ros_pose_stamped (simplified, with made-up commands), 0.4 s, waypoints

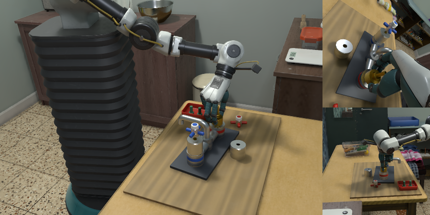R 521 -301 89, 0 1 -100, -54 -84 -1, 31, tips 15 23 125, 24 70 126, 6 69 125, -10 43 56, -22 42 51. Base. Camera 512 -1253 682, -16 85 -50, 99 15 -7
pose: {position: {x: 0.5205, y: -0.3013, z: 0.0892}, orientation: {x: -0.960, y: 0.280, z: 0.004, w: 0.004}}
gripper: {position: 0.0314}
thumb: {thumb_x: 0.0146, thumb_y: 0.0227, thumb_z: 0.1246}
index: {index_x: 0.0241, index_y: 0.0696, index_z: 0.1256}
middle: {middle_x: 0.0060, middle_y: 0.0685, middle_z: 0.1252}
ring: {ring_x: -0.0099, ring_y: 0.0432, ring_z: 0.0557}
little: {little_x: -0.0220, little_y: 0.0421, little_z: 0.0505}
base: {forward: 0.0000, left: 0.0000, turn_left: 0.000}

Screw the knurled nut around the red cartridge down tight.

pose: {position: {x: 0.5209, y: -0.3013, z: 0.0892}, orientation: {x: -1.000, y: 0.001, z: 0.006, w: 0.004}}
gripper: {position: 0.0438}
thumb: {thumb_x: 0.0139, thumb_y: 0.0174, thumb_z: 0.1247}
index: {index_x: 0.0239, index_y: 0.0754, index_z: 0.1257}
middle: {middle_x: 0.0060, middle_y: 0.0749, middle_z: 0.1253}
ring: {ring_x: -0.0099, ring_y: 0.0417, ring_z: 0.0597}
little: {little_x: -0.0213, little_y: 0.0393, little_z: 0.0546}
base: {forward: -0.0001, left: -0.0002, turn_left: 0.000}
